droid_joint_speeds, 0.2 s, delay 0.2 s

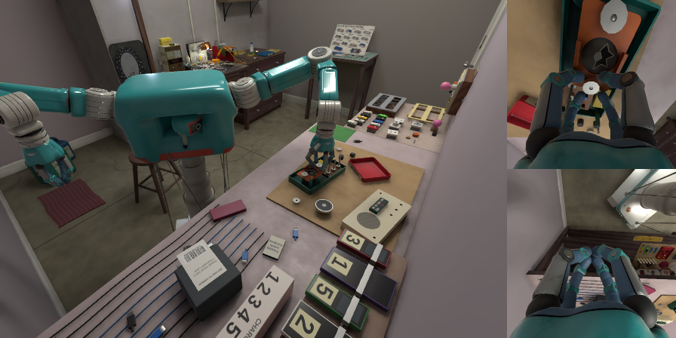R joints 105 90 -84 124 113 -88 -33, 369 -318 177, 0 1 -100, 3 100 1, 5, tips 0 -9 124, 9 0 124, 0 9 123, -9 0 123. L joints 88 116 -97 122 -80 72 -71, 315 504 66, 0 0 -100, -4 -100 0, 33, tips 0 24 123, 23 0 123, 0 -23 123, -23 0 123. Torso joints 339. Base. Camera 984 138 598, -79 13 -60, 18 98 -2

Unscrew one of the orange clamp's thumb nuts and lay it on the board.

[0.00, 0.00, 0.00, 0.00, 0.00, 0.00, 0.00, 0.97, 0.000, 0.000, 0.000, 0.000, 0.000, 0.000, 0.000, 0.000, 0.000, 0.000, 0.000, 0.000, 0.00, 0.00, 0.00, 0.00, 0.00, 0.00, 0.00, 0.95, 0.000, -0.016, 0.000, -0.018, 0.000, 0.001, 0.000, 0.018, 0.001, 0.017, 0.000, 0.001, 0.000, 0.000, 0.000, 0.00]
